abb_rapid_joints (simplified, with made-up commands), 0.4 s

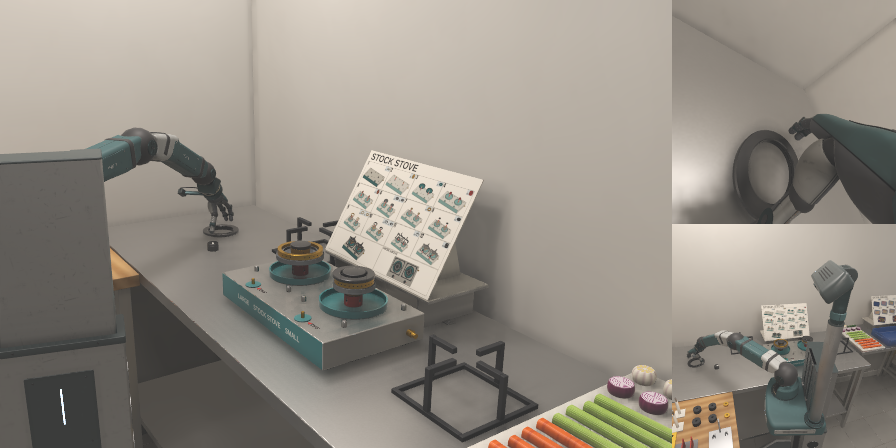R joints 38 75 44 23 -9, 684 -472 26, -4 -9 -100, 86 -52 1, 96, tips 15 -25 115, 21 119 116, 4 119 117. Torso joints 684. Base. Camera -1506 -124 695, 90 -31 -29, -32 -95 1
MoveAbsJ [37.8,74.7,44.1,23.2,-8.5], v10, fine, tool0;
g_MoveTo 96.0;
Set_thumb [15.4,-25.0,115.4];
Set_index [21.1,118.6,116.2];
Set_middle [3.9,119.0,117.4];
Set_torso [684.3];
Set_base [0.0,0.0,0.0];

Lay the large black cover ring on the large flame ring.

MoveAbsJ [37.9,76.8,42.9,22.2,-8.6], v50, fine, tool0;
Set_thumb [15.3,-18.2,119.1];
Set_index [21.0,112.0,119.2];
Set_middle [3.9,115.6,118.8];
